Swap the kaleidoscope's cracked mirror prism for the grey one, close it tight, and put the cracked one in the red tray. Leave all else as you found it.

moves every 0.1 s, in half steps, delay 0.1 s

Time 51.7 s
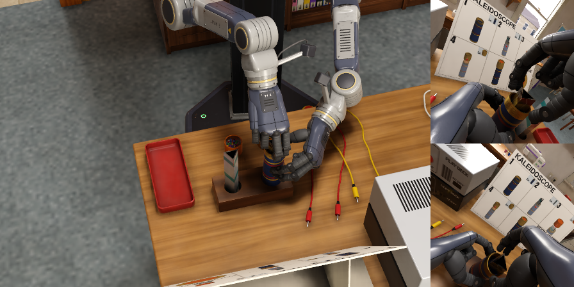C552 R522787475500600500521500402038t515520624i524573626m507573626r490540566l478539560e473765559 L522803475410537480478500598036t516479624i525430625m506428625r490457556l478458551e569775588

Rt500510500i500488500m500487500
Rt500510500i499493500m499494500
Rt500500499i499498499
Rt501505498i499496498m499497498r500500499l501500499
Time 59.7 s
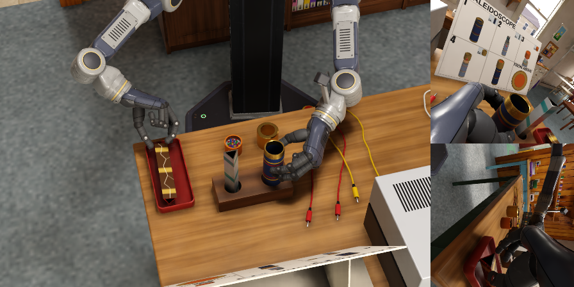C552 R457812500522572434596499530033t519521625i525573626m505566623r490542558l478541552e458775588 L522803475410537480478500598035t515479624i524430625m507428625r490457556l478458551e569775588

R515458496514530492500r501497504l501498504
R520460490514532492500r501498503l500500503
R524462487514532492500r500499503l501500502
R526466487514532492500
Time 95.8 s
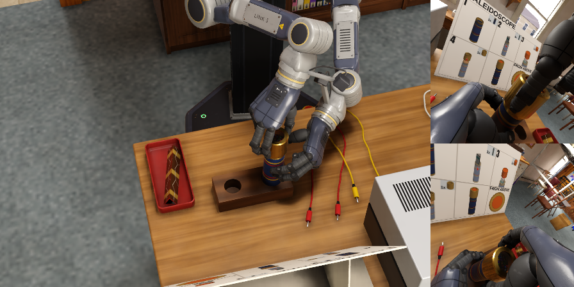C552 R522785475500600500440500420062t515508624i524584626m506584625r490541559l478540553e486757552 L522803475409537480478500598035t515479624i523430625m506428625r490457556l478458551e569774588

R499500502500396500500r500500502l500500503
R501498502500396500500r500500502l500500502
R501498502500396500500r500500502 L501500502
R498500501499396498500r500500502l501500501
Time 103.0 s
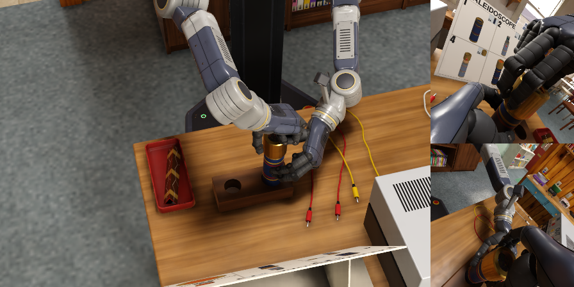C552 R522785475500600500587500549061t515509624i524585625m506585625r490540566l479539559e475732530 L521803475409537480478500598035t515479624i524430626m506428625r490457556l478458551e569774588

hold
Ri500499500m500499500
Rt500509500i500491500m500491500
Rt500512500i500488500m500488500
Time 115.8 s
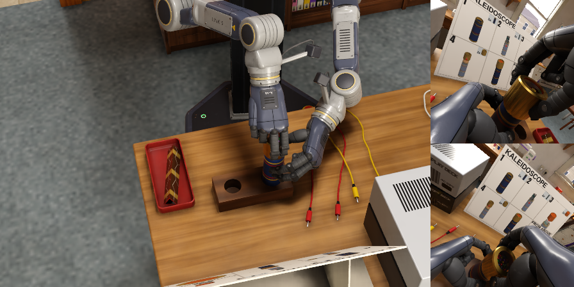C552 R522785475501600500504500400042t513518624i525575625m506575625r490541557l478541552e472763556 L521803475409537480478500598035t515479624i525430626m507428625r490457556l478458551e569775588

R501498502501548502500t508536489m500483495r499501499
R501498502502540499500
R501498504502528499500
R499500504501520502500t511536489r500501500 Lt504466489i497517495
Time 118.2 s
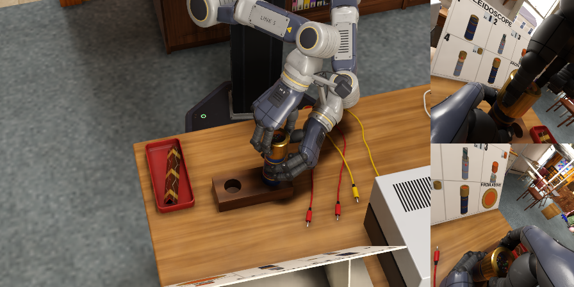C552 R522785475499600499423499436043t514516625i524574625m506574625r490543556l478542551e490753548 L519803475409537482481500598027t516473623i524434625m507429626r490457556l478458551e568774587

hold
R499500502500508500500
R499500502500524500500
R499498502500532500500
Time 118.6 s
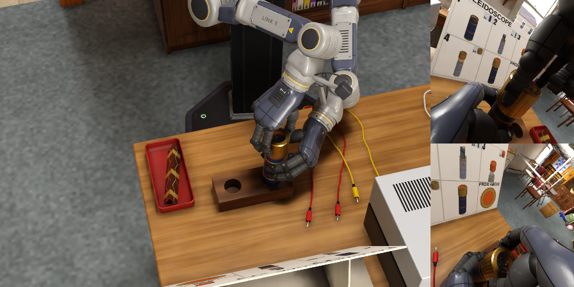C552 R522785475499600499420498440043t514516625i524574625m506574625r490543556l478542551e491752548 L519803475409537482481500598026t517473623i524434625m506429626r490457556l478458551e568774587

R496498501502520499500
Lt501477492
R497500503
hold
R501498502500500500500 L502498501500500500500
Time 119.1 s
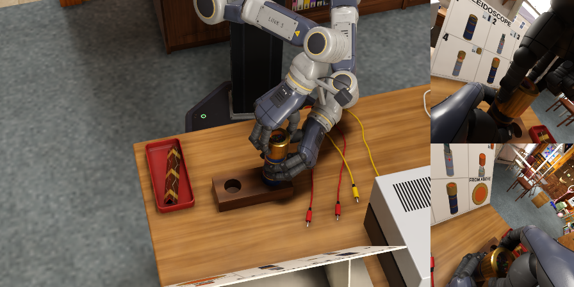C552 R522785475499600499414499449043t515516625i524574625m506573625r490543556l478542551e494749546 L518803475409537482481500598023t517470623i524435624m506430626r490457556l478458551e568774587

hold
L507498504t501477490m499514494
Lt501473489i498513497m499518494
hold
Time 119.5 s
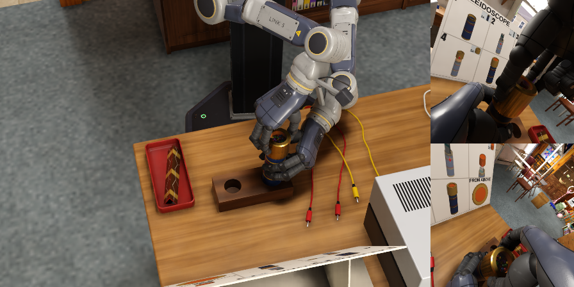C552 R523785475498600499414498449043t517516625i524574625m506573625r490543556l478542551e494749546 L518803475409537483481500598018t517468622i523438623m506432625r490457556l478458551e568774586

R501498504500500500500 L501498502500500500500
hold
Rt503538487i497482496m500487496
R501498502
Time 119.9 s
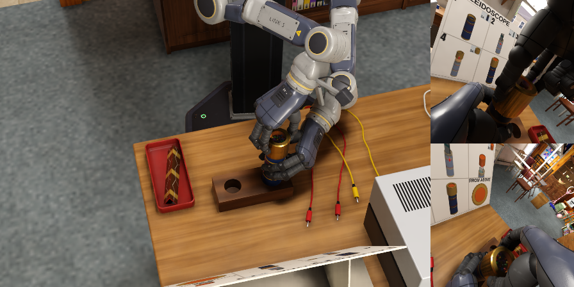C552 R523785475498600499414497449043t518516625i524574625m506573625r490543556l478542551e494749547 L518803475409538483482501598017t517468622i523438624m505434626r490457556l478458551e568774586

hold
R499498502500500500500 L501498502
Rt502537488m501486496
hold
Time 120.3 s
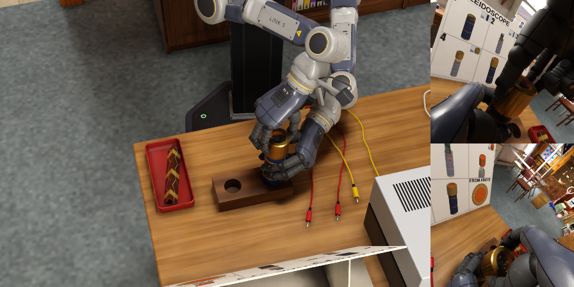C552 R523785475497600499414497449043t518517624i523575625m506574625r490543556l478542551e494749546 L517803474409538483482501598017t517468622i523438624m505434626r490457555l478458551e568774586

hold
Rt500530492i498485497m500488497 Lt501478492i499511497m500513495
R496500501501502496500t500512498i499494499m500495499 Lt500491498i500504499m500505498
Rt500499500i500501500m500501500 Lt500501500i500499500m500499500
R499496502499502498500t501498500i500502500m500502500 L505498503t500502500i500498500m500498500
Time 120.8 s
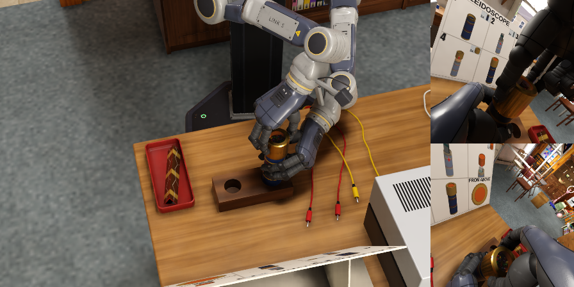C552 R522785475499600499414498450044t517516625i523575625m506574625r490543556l478542551e494749546 L517803474409538483482500598019t517469623i523437624m506434626r490457555l478458551e568774586

R499482502t501498500i500503500m500503500 L527494507500496500500t500502500i499498500m500497500
R498464501t500498499i500504500m500504500 L553490511501494502500t500503500i500497500m499497500
R498444501t499493499i500511500m500511500r500500503l500499501 L566484513t499511500i500489500m500491498r500501502l500501501
R499430504t498492499i500511500m500511500r500500504l500498505 L570478514t497519500i499482499m500485497r500502506l501502505
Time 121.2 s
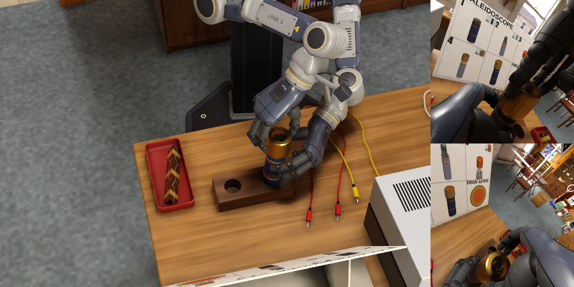C552 R522781475499600499413499450056t517508624i524580625m506579625r490543556l478542551e494748546 L523802476409537481480500598039t518479624i524426626m505425627r490457556l478458551e569775588

R497434511t498494500i500507500r500496505l500498504 L558472516t497521500i499480499m501483498r500502504l500501504
R493448519t498499500r500498505l501499506 L545472513500500500500t499512500i500489500m500491500r500501507l501501506
R491452519r500500503e512498505 L540474510t500503500i501499500m500498500r500501505
R488454524t500503500r500501503l501500504e546510533 L539472508t500498500m500501500l501501504
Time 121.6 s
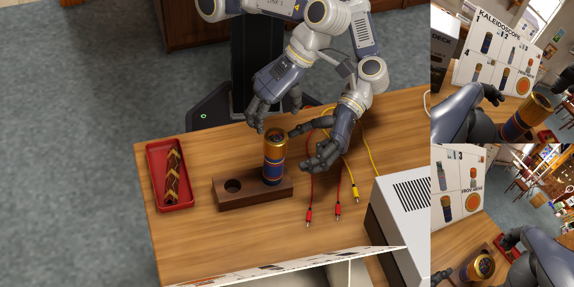C552 R521767477499600499413499450071t515503624i524589625m506588625r490540563l478539557e495746544 L536796479409537480479500598073t515497624i523409625m506410625r490459563l478460557e570775592

R485460535r500500502l500500502e565518557 L540470510r500500502
R483464544e562514560 L542466511
R482468542r500499501e549506551 L538468511r500500501
R483474536r500499501e537502538 L531474508
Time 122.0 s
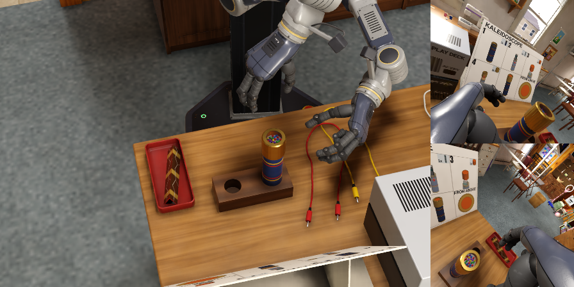C552 R518758485500600499413499450069t515505624i524589625m506588625r490541565l478539559e506749554 L546789480409537480479500598069t515495624i524411625m506411625r490459566l479461559e571776592

R486484524e523500523 L520482505
Re511498510
R499498502
hold
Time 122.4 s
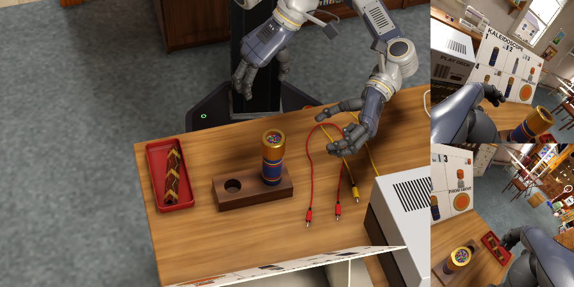C552 R516755489499600499413499450069t515505624i524589625m506588625r490540566l478539559e511749560 L549787481409537480479500598069t515495624i524411625m506411625r490460566l479461559e571775592

L499498502
hold
hold
hold
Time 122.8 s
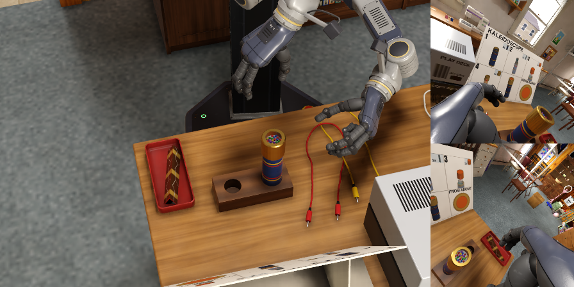C552 R516755489499600499413499450069t515505624i524589625m506588625r490540566l478539559e511749560 L549787481409537481479500598069t515495624i524411625m506411625r490460566l479461559e571775592

hold
hold
hold
hold
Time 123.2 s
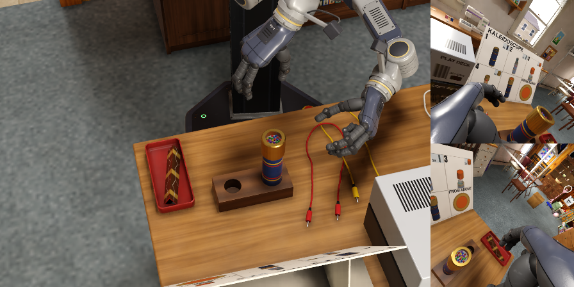C552 R516755488499600499413499450069t515505624i524589625m506588625r490540566l478539559e511749560 L549787481409537481479500598069t515495624i524411625m506411625r490460566l479461559e571775592

done
